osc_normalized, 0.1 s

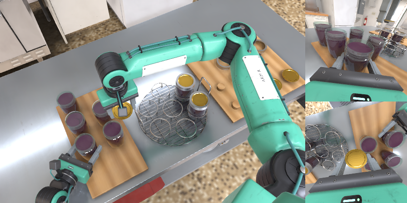R 545 -196 165, -1 0 -100, 38 93 -1, 66. L 585 -54 55, 33 -91 -24, -94 -34 0, 65. Base. Camera 194 31 882, 35 -38 -86, -75 -66 -2

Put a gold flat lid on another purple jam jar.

[0.077, 0.121, -0.005, 0.001, 0.010, 0.058, 0.02, 0.000, 0.000, 0.000, 0.000, 0.000, 0.000, 0.08, 0.000, 0.000, 0.000]
